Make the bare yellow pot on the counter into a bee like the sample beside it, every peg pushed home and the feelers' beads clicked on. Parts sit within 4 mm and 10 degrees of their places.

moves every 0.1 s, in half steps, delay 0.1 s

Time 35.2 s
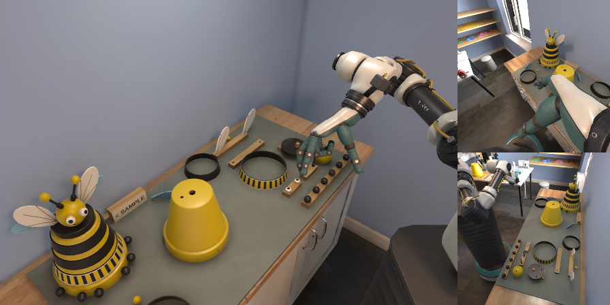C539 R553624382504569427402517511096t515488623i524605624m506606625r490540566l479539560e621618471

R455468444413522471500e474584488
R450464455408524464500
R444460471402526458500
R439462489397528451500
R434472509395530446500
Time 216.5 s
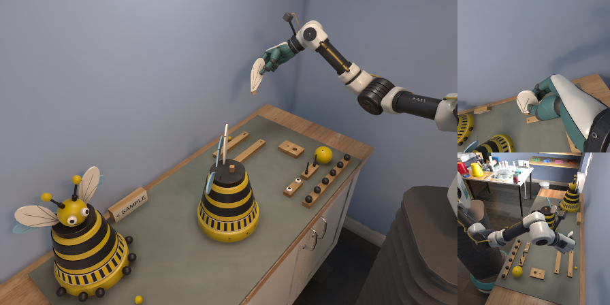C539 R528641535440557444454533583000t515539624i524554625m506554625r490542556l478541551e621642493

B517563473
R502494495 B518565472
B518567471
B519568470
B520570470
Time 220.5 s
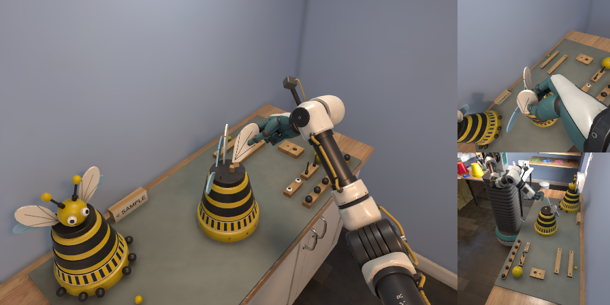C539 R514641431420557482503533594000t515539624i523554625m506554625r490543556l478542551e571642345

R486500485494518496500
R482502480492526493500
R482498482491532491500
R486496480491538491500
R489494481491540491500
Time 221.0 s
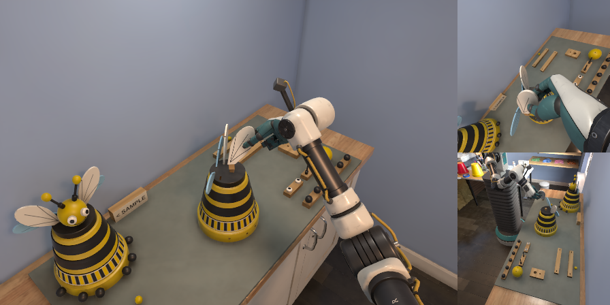C539 R511641429421561495523538590000t515539624i523554625m506554625r490543556l478542551e569646343

R491494482493538490500
R492492484493538490500
R492492484493538490500t501518493
R490494483493538490500
R489496481495538489500
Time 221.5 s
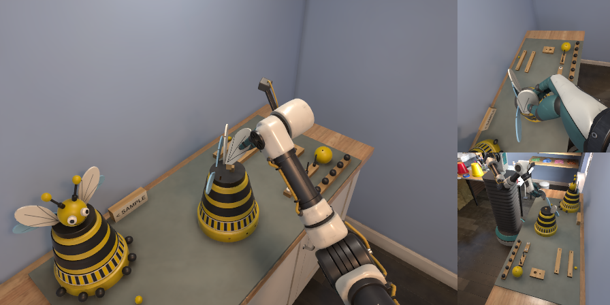C539 R509641426428568517555540573000t515539624i523554625m506554625r490543556l478542551e557651342

R487496482497538488500
R485498483497538488500
R483500484498538487500
R483500484500538487500
R482500484502538486500
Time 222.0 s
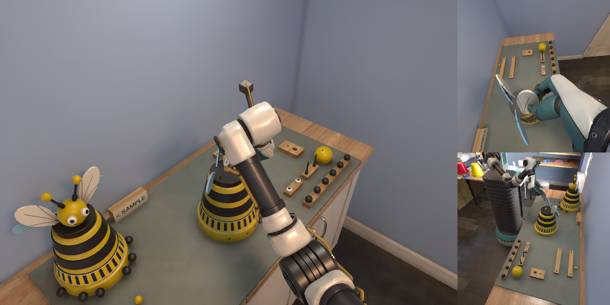C539 R506642424444575537580535549000t515539624i523554625m506554625r490543556l478542551e538651338

R479504483504538485500
R477504484507538486500
R474506483510538484500
R474508483512536483500
R473510484515534484500
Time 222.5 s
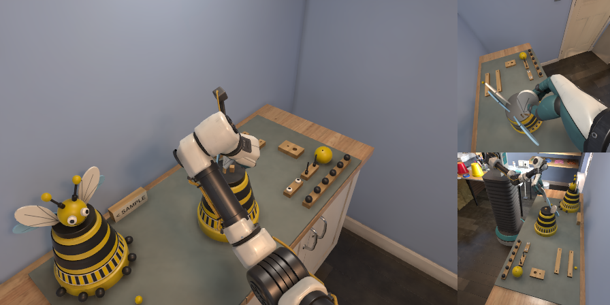C539 R501644421470578555595522521000t515539624i523554625m506554625r490543556l478542551e522648332

R473510484517532485500
R471514485521530483500
R471516485523530483500
R469520486525526483500
R469522486528522484500
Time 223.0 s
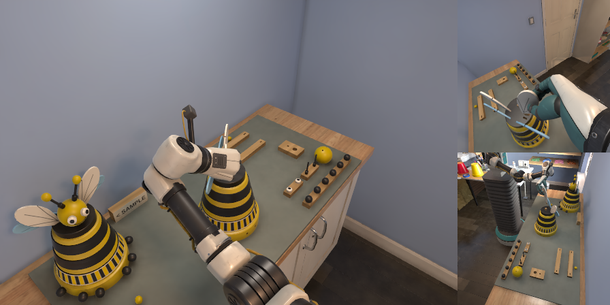C539 R495648419499569572600506496000t515539624i523554625m506554625r490543556l478542551e512646325

R474524488529518486500
R481522489528514489500
R489518492523510491500
R495512494517504494500
R500504496
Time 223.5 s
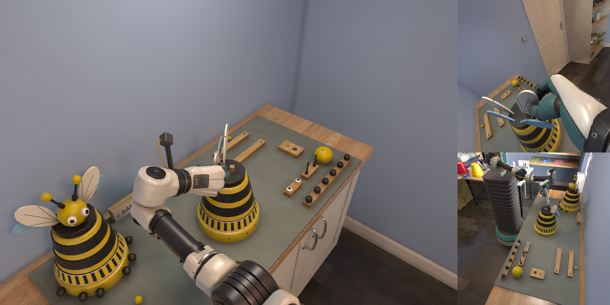C539 R490653418516551585599498483000t515539624i523554625m506554625r490543556l478542551e507644321

hold
R501496497
hold
hold
hold
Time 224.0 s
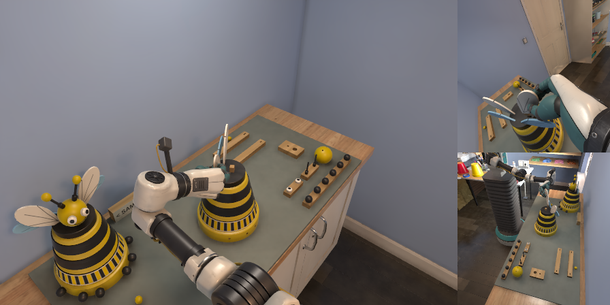C539 R490654418516549586599497483000t515539624i523554625m506554625r490543556l478542551e507645321

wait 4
R503496496500502500500
hold
hold
hold
R501502493
R503508492503502501500
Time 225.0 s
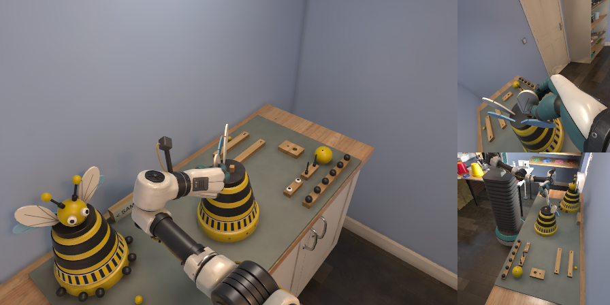C539 R490654418516549585598497482000t515539624i523554625m506554625r490543556l478542551e506644321

R501508493
R500504496
R500504496
R501504497
R501504497
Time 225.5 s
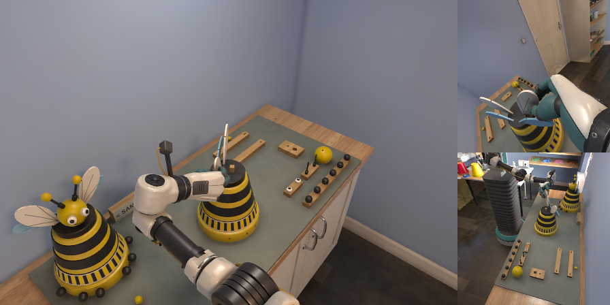C539 R490657417517548586598498482000t515539624i523554625m506554625r490543556l478542551e507645321

R501502497
R502500495
hold
hold
R501496497
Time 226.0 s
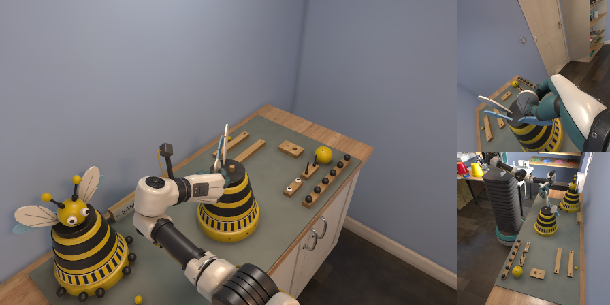C539 R490658417517548586598498482000t515539624i523554625m506554625r490543556l478542551e507645321

hold
hold
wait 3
R500498496
R500502496
R501506497
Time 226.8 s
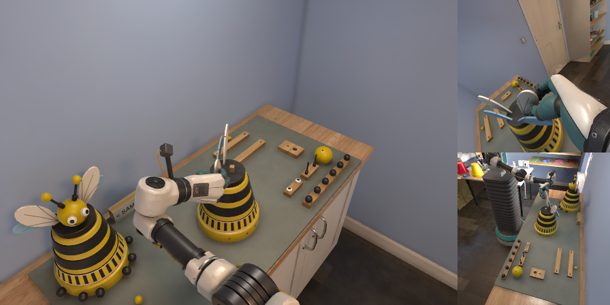C539 R490658417517548586598498482000t515539624i523554625m506554625r490543556l478542551e507645321

R503506496
R503506496
R502506495
R500506496
hold
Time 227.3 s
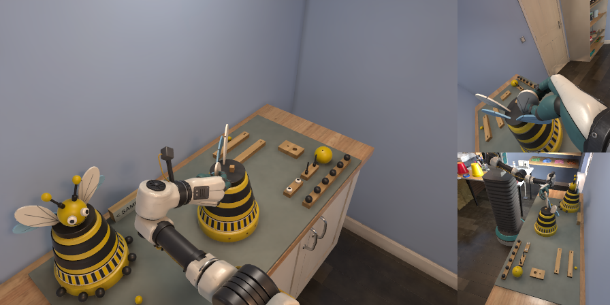C539 R491661417517548586598498482000t515539624i523554625m506554625r490543556l478542551e507646321

R503496496
hold
hold
hold
R500496496
hold
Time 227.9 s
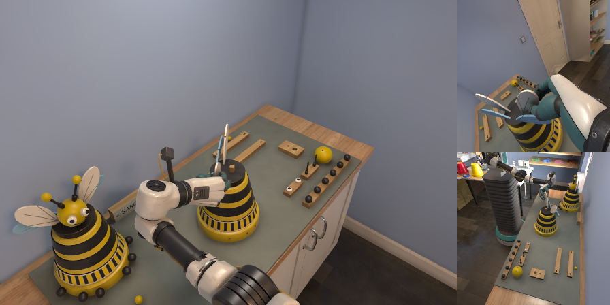C539 R491661417517548586598498482000t515539624i523554625m506554625r490543556l478542551e507646321

Rt501514495i499493498m500493497
Rt500505498i500498499m500497499
Rt500499500i500501500m500501500
Rt500497500i500503500m500503500
Rt500495500i500505500m500505500
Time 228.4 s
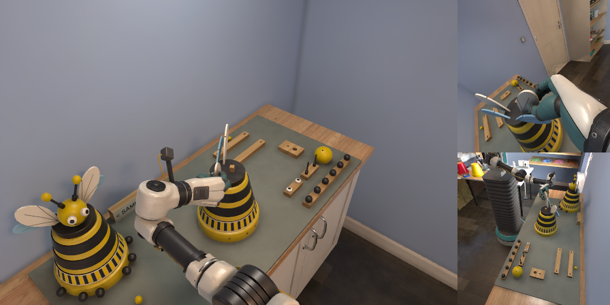C539 R491661417517548586598498482003t515537624i524555625m506555625r490543556l478542551e507646321

Rt500493500i500507500m500508500r500498504l501498502
Rt500495500i500505500m500506500l500499502
Rm500503500r500498507l501498505
Ri500501500l500499503
Rr500500504
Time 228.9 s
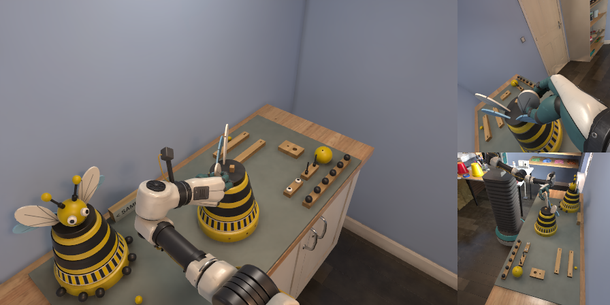C539 R491661417517548586598498482016t515531624i524562625m506563625r490541560l478540554e507646321

Rr500500502l500500502
Rr500500502
R502496495r500500502
R499488483r500500502l500500502
R496480469
R493474457
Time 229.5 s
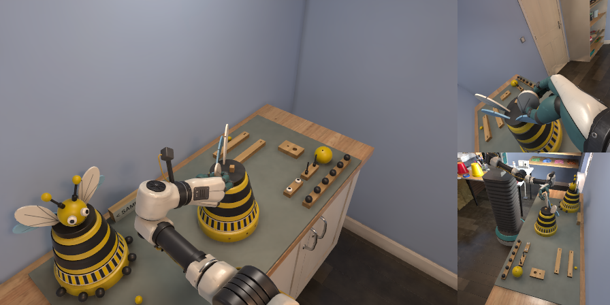C539 R490660416517548586598498482016t515531624i524562625m506562625r490540566l478539558e507649319

R493474452l501500501
R494476459
R496480469
R499488483
hold
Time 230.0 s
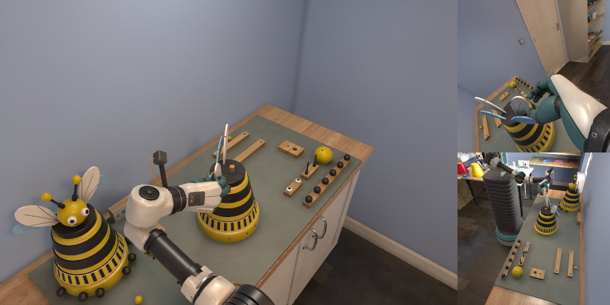C539 R489655407517549586598498482016t515531624i524562625m506562625r490540566l479539559e507654315

R501496497
hold
hold
hold
R511480486499500498500
R523462478497498495500
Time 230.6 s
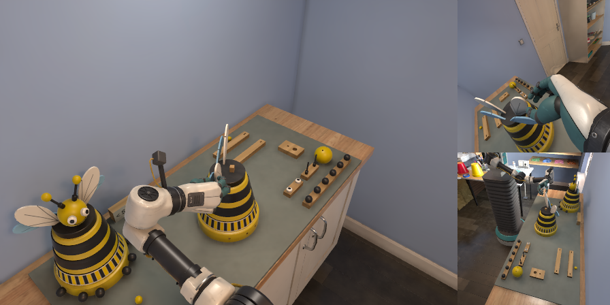C539 R489655406517549586598498482016t515531624i524562625m506562625r490540566l479539559e507654315

R540440472495494489500
R551430478493494486500
R560434514485494487500
R562448555476494491500
R562454570472494498500
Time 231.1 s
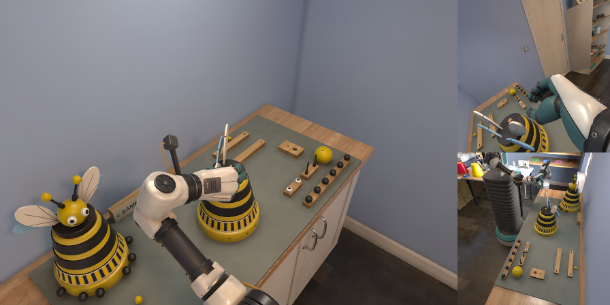C539 R500641405517554582598488487016t515531624i524562625m506562625r490540566l479539559e511659316

R557458559473494499500
R544460537482494500500
R530468517491496500500
R514480502496498502500
R505488497
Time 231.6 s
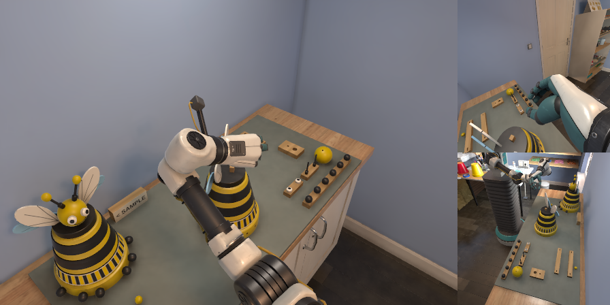C539 R512633417514567572599486494016t515531624i524562625m506562625r490540566l479539559e516649328

R500496496500500500500
hold
hold
R501496497
hold
B499499501
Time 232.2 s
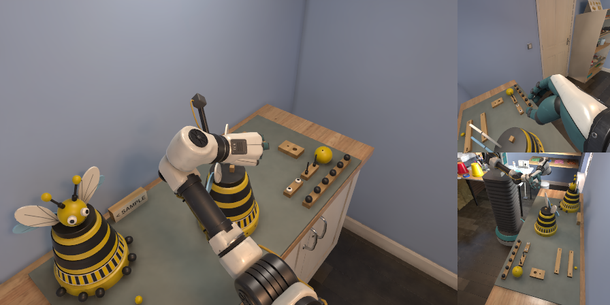C539 R512633417514568572599486494016t515531624i524562625m506562625r490540566l479539559e517648328

B499497502
B498496503
B496494504
B495492505
B494490506
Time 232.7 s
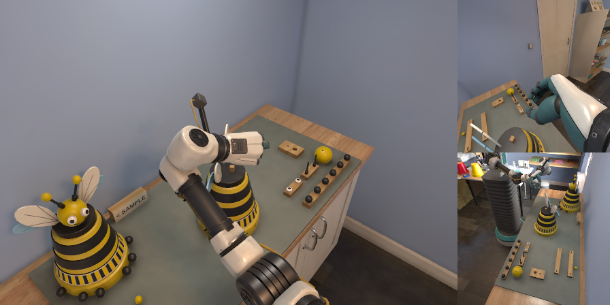C539 R512633417513568572599486495016t515531624i524562625m506562625r490540566l479539559e518648329

B493488508
B492486509
B491484510
B490483511
B490481512
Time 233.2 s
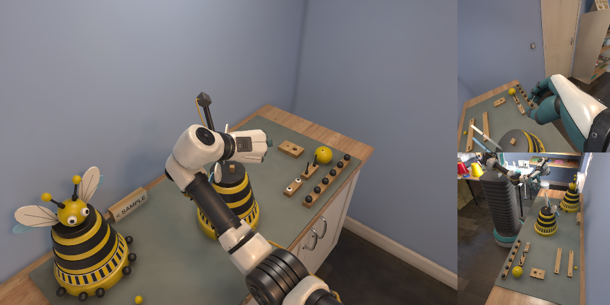C539 R514633420511568573599486499016t515531624i524562625m506562625r490540566l479539559e523648331

B489479513
B488478514
B486477516
B485475517
B485473517
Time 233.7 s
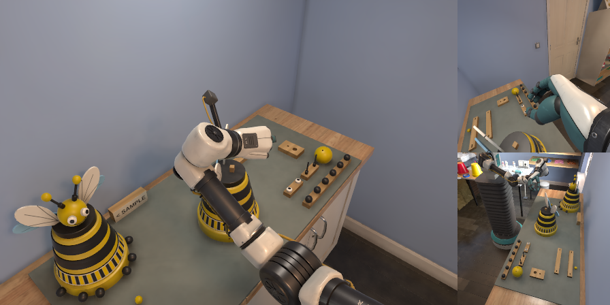C539 R516633423507568573599486504016t515531624i524562625m506562625r490540566l479539559e529648335

B485471518
B484470519
B482469520
B482468521
B481466522
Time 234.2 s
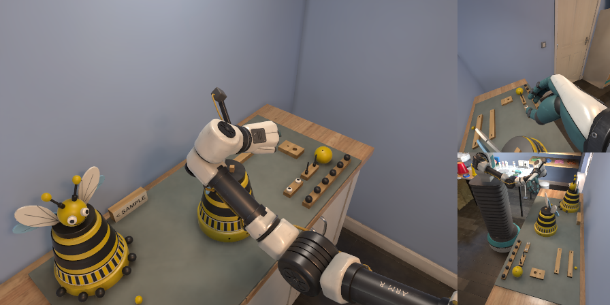C539 R520633428502568573598486511016t515531624i524562625m506562625r490540566l479539559e539648341

B481465523
B480464523
B479463524
B479462525
B479461525
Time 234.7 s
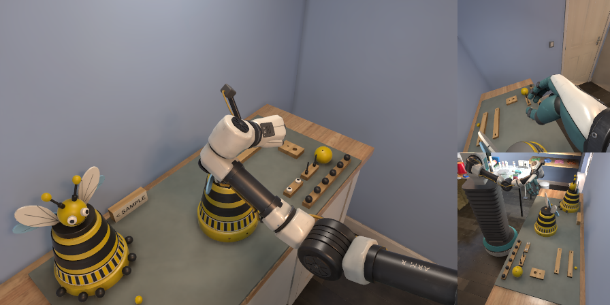C539 R523633435494568573597486520016t515531624i524562625m506562625r490540566l479539559e552648351

B478460526
B477459526
B477458526
B477458527
B477458528
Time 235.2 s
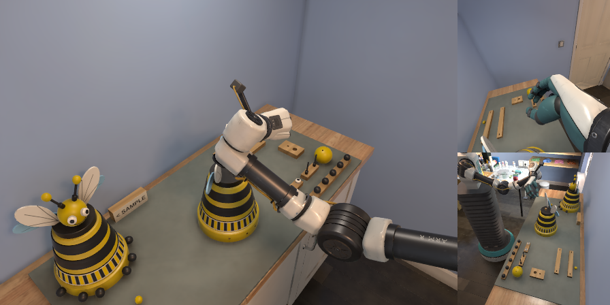C539 R527633443487568572594486530016t515531624i524562625m506562625r490540566l479539559e563648362

B476457528
B476456528
B476456528
B476455529
B476456528
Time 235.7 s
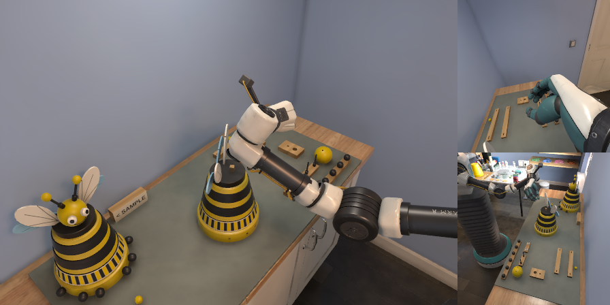C539 R529633450480568571591486539016t515531624i524562625m506562625r490540566l479539559e572648372

B476456528
B476456529
B476456529
B476456528
B476456528
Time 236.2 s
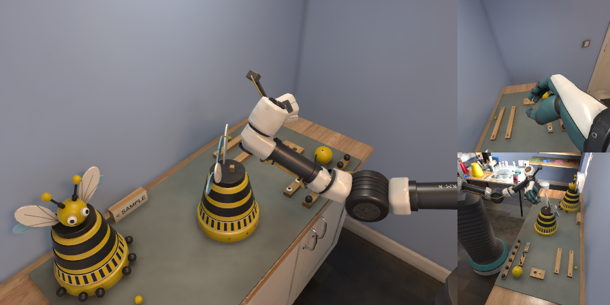C539 R530633459473568568586486549016t515531624i524562625m506562625r490540566l479539559e581648386

B476456528
B476456528
B477458527
B477458527
B477458527
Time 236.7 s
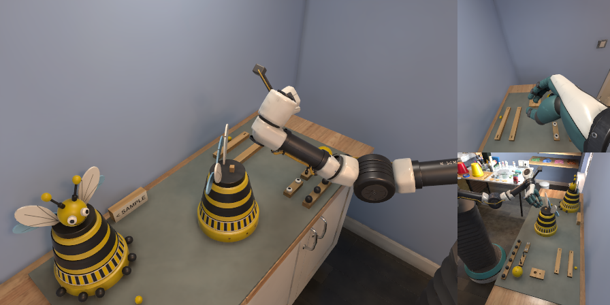C539 R531633468466568565581486557016t515531624i524562625m506562625r490540566l479539559e590648401

B477459527
B478460526
R503496496 B478461525
B479461525
B480462524
